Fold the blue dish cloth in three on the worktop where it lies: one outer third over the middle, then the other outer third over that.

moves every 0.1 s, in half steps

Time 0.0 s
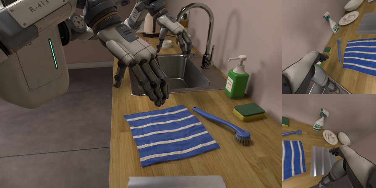C530 R497550349500600500586500450096t515488623i521606624m504606625r487607622l472604602e427525319 L528561441500600499414501551096t515512623i521394624m504394625r487393622l472396602e478556497

hold
Lm500502500
Li498500500m500519499r500511501l500502501
Li496500500m500544485r500542494l502524507
Li495500500m501554462r502563467l506554496
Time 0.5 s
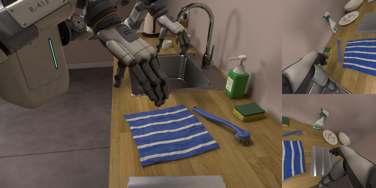C530 R497550349500600500586500450096t515488623i521606624m504606625r487607622l472604602e427525319 L528561441500600499414501551085t515512623i518395624m504429616r487425619l473412608e478556497

Lm502539457r503549448l507560468
Li498500500m502516470l505537455
Lm501504488r501503481l501510466
Lm500501494l500500486
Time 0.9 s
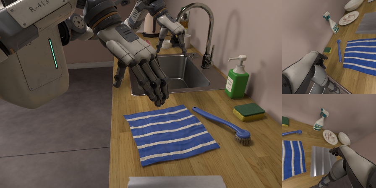C530 R497550349500600500586500450096t515488623i521606624m504606625r487607622l472604602e427525319 L528561441500600499414501551072t515512623i515395624m506456578r490460571l479462564e478556497

Lm500500496r500500498l500498495
Rm500498500 Lm500500497r500499496l500499497
Ri498500500m500481499r500489501l500498501
Ri496500500m500456485r500458494l502476507 Lr500500498
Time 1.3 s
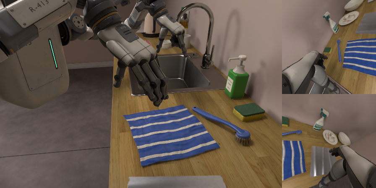C530 R497550349500600500586500450096t515488623i520606624m504593625r487598622l472602604e427525319 L528561441500600499414501551072t515512623i515394624m506456575r490460567l478461560e478556497

Ri495500500m502446462r502437467l506446496 Lr500500499
Rm502460457r503451448l507440468
Ri498500500m502484470l505463455
Rl501490466
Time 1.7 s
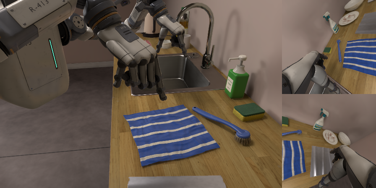C530 R497550349500600500586500450071t515488623i516605624m506544580r490540572l479537570e427525319 L528561441500600499414501551072t515512623i515394624m506456575r490460566l478461560e478556497

Rm500499494l500500486
Rt500501500i500499500m500500496r500501495l500501494 Lt500499500i500501500
R499504508500498500500t500512501i500489501m500500497 L500504498500504500500t500488502i500511502
R497512522t500515501i500487501 L503508494500512500500t500488501i500513501
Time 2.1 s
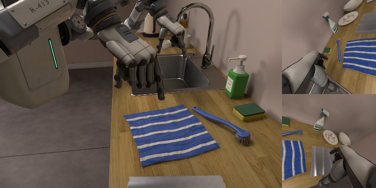C530 R497550350500600500587500450060t515495624i515598625m506544575r490541567l479539560e427525319 L528561440500600499415501553061t515505624i515402625m506456575r490460566l478461560e478556497

R495522538500494500500t500514501i500485501r500500499 L505514491500520500500t500486501i500515501
R494528548500492500500t500513500i500486500 L506518487500528500500t500489500i500512500
R493532556500492500500t500513500i500487500 L506522485500532500500t500488500i500512500
R493536560500492500500t500513500i500488500 L506524485500534500500t500488500i500512500
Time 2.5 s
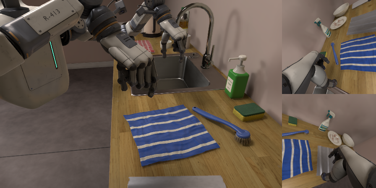C530 R496556361500600500589500455034t515512624i515580625m506544575r490540566l479539560e430528321 L529565438500600500428501570037t515490625i515419625m506456575r490460566l478461560e479558496

R492538564500490500500t500504500i500496500 L506524485500536500500t500489500i500505500
R492538564500490500500t501512498i501487498m500500497r500500498l500501498 L506524483500536500500t500497500i500505500
R492536562500490500500t500502500i500498500m500500499r500499500l501500500 L506524483500536500500t500498500
R492538562500490500500i499500500m500500501r500500501 L508524483500536500500t500502500i500501500
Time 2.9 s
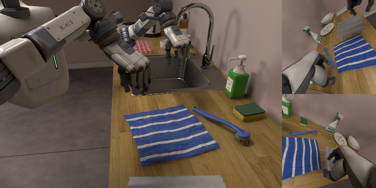C530 R494565375500600500592500462022t515520624i516572625m506544573r490540566l479539559e436531326 L531571434500600500450500587028t515483625i515425626m506456575r490460566l478461560e480561493

R493540560502490500500t499498501i499504501r500500501l500500501 L508522485500536500500t500494499i500506499m500500499r500500499l501500499
R493540558502490500500m500500501e523512529 L506524487500536500500t500499500i500501500m500500499r499500500
R491542557500490500500 L506524487500536500500t500494499i500506499r500500499
R493542558500490500500 L506524487500536500500t499500500i500498500m500500501r500500501
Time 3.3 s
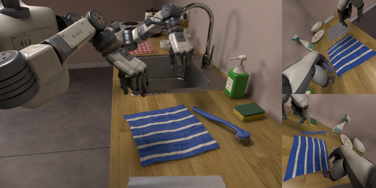C530 R493574388500600500595500469025t515519625i515575625m506544574r490540566l479539560e441535332 L532576431500600500475500597022t515480624i516429625m506456574r490460566l479461559e483563488

R493544556500488500500 L506524487500536500500
R493546556500488500500 L504524486500536500500t500502500
R493550554500488500500 L504522486500534500500t500501500
R494552550500488500500 L505522489500534500500
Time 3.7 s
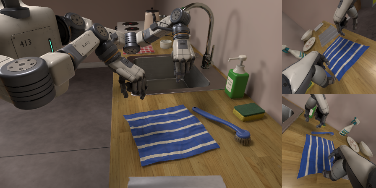C530 R491585400500600499597500478025t515519625i515575625m506544574r490540566l478539560e445540339 L533581428500600500502500600025t515481624i516426625m506456575r490460567l479461559e486564482

R494554546502490500500 L505524491500536500500r500500499
R493556541502494500500 L505524491500536500500
R493554537500496500500 L503526488500536500500
R496552534500496500500e505538529 L503530488500536500500e515492476
